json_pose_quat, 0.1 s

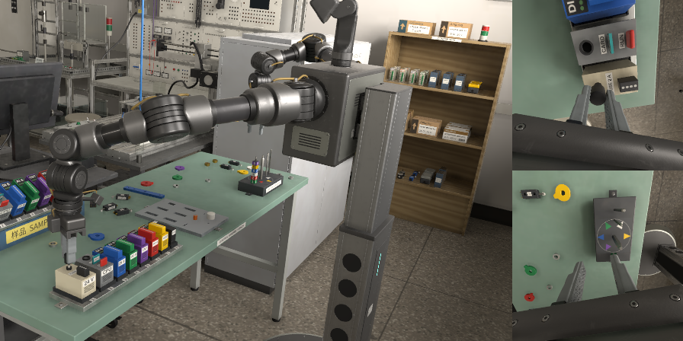R 504 -321 243, 0 0 -100, -97 -24 0, 39. L 421 731 112, 0 0 -100, -93 35 0, 22. Base. Camera -517 1531 761, 45 -84 -31, -86 -50 9
{"right": {"position": [0.504, -0.321, 0.243], "rotation": [0.002, 0.787, -0.618, -0.001], "gripper": 0.039}, "left": {"position": [0.421, 0.731, 0.112], "rotation": [0.000, 0.568, -0.823, -0.002], "gripper": 0.022}, "base": [0.000, 0.000, 0.000]}

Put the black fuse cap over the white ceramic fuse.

{"right": {"position": [0.504, -0.321, 0.242]}, "left": {"position": [0.421, 0.731, 0.100], "gripper": 0.017}}
